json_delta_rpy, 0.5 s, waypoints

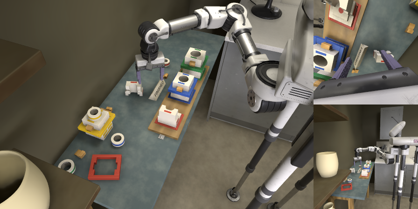R 694 -26 133, 0 0 -100, 80 60 0, 87. Base. Camera 356 678 830, 27 -61 -74, -92 -40 0

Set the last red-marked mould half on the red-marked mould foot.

{"arm": {"position": {"x": 48.5, "y": 30.4, "z": -23.8}, "rotation": {"roll": 0.1, "pitch": -0.1, "yaw": -16.6}}, "base": {"forward": -0.1, "left": 0.0, "turn_left": 0.0}}
